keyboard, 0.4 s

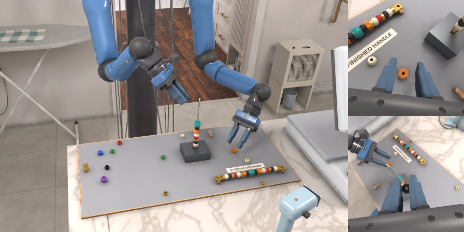R 54 648 1050, 67 71 -22, -31 0 -95, 17. L 267 866 1089, -45 71 -54, -77 0 64, 37. Base. Camera 921, 2 57 82, 100 -3 0

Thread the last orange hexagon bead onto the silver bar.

R> d35 r20 w20 x5
